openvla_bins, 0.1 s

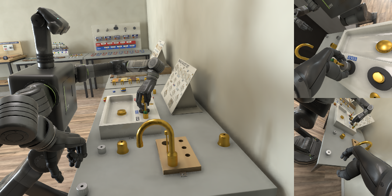R -206 185 543, 7 94 34, 30 -35 89, 42, tips 15 18 124, 24 76 125, 6 76 125, -10 40 66, -22 39 60. L -14 38 1125, 6 94 34, 62 -30 72, 33, tips 15 -22 125, 24 -71 125, 6 -70 125, -10 -41 57, -22 -40 51. Base. Camera 519, -6 -94 -33

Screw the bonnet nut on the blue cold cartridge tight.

128 128 128 128 128 128 112 128 128 128 128 128 128 128 128 128 128 128 128 128 128 128 128 128 128 126 90 115 107 128 129 128 128 127 128 128 128 128 128 128 129 128 128 129 128 128 128
